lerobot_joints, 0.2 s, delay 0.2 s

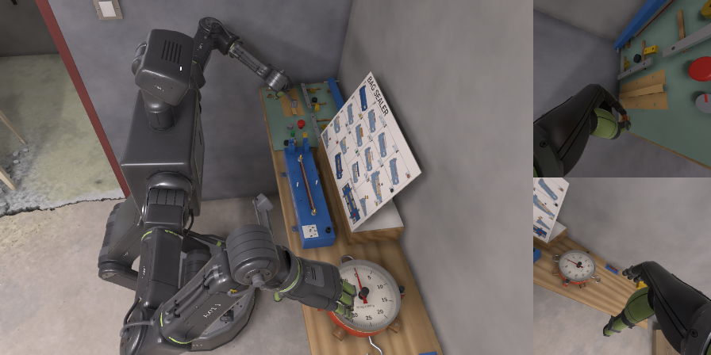R joints -9 99 62 93 97 -105 12, 342 -477 429, 0 0 -100, 100 0 0, 96, tips 15 -12 123, 21 106 124, 4 106 125, -13 107 122, -28 104 102. L joints 102 80 -119 119 42 -94 77, 370 494 72, -30 36 -88, -74 -67 -2, 2, tips 15 -36 125, 16 -61 126, 7 -44 67, -10 -41 60, -21 -40 54. Torso joints 425. Base. Camera 233 -730 1095, 5 62 -79, 100 -5 3
{"right_j1.pos": -9.4, "right_j2.pos": 99.2, "right_j3.pos": 62.3, "right_j4.pos": 93.2, "right_j5.pos": 97.4, "right_j6.pos": -105.0, "right_j7.pos": 11.5, "right_grip.pos": 100, "right_thumb_x.pos": 15.0, "right_thumb_y.pos": -12.0, "right_thumb_z.pos": 123.1, "right_index_x.pos": 21.1, "right_index_y.pos": 105.6, "right_index_z.pos": 124.2, "right_middle_x.pos": 4.0, "right_middle_y.pos": 106.3, "right_middle_z.pos": 125.3, "right_ring_x.pos": -12.5, "right_ring_y.pos": 106.7, "right_ring_z.pos": 121.6, "right_little_x.pos": -28.1, "right_little_y.pos": 104.4, "right_little_z.pos": 102.2, "left_j1.pos": 101.7, "left_j2.pos": 80.1, "left_j3.pos": -118.6, "left_j4.pos": 119.3, "left_j5.pos": 41.7, "left_j6.pos": -94.4, "left_j7.pos": 76.9, "left_grip.pos": 2, "left_thumb_x.pos": 14.7, "left_thumb_y.pos": -35.8, "left_thumb_z.pos": 124.8, "left_index_x.pos": 15.7, "left_index_y.pos": -61.4, "left_index_z.pos": 125.7, "left_middle_x.pos": 6.8, "left_middle_y.pos": -43.7, "left_middle_z.pos": 66.6, "left_ring_x.pos": -9.6, "left_ring_y.pos": -41.3, "left_ring_z.pos": 59.6, "left_little_x.pos": -21.4, "left_little_y.pos": -40.2, "left_little_z.pos": 54.1, "t1.pos": 425.2, "forward.pos": 0.0, "left.pos": 0.0, "turn_left.pos": 0.0}

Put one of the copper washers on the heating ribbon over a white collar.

{"right_j1.pos": -9.4, "right_j2.pos": 99.4, "right_j3.pos": 62.3, "right_j4.pos": 92.9, "right_j5.pos": 97.5, "right_j6.pos": -105.1, "right_j7.pos": 11.5, "right_grip.pos": 100, "right_thumb_x.pos": 14.9, "right_thumb_y.pos": -12.0, "right_thumb_z.pos": 123.1, "right_index_x.pos": 21.1, "right_index_y.pos": 105.6, "right_index_z.pos": 124.2, "right_middle_x.pos": 3.9, "right_middle_y.pos": 106.3, "right_middle_z.pos": 125.3, "right_ring_x.pos": -12.6, "right_ring_y.pos": 106.7, "right_ring_z.pos": 121.6, "right_little_x.pos": -28.2, "right_little_y.pos": 104.3, "right_little_z.pos": 102.2, "left_j1.pos": 103.1, "left_j2.pos": 68.6, "left_j3.pos": -117.2, "left_j4.pos": 128.3, "left_j5.pos": 45.7, "left_j6.pos": -100.9, "left_j7.pos": 82.5, "left_grip.pos": 0, "left_thumb_x.pos": 15.8, "left_thumb_y.pos": -44.1, "left_thumb_z.pos": 122.1, "left_index_x.pos": 16.8, "left_index_y.pos": -53.7, "left_index_z.pos": 123.6, "left_middle_x.pos": 6.7, "left_middle_y.pos": -43.7, "left_middle_z.pos": 66.4, "left_ring_x.pos": -9.7, "left_ring_y.pos": -41.5, "left_ring_z.pos": 59.4, "left_little_x.pos": -21.1, "left_little_y.pos": -40.2, "left_little_z.pos": 54.0, "t1.pos": 423.7, "forward.pos": -0.2, "left.pos": 0.0, "turn_left.pos": 0.0}
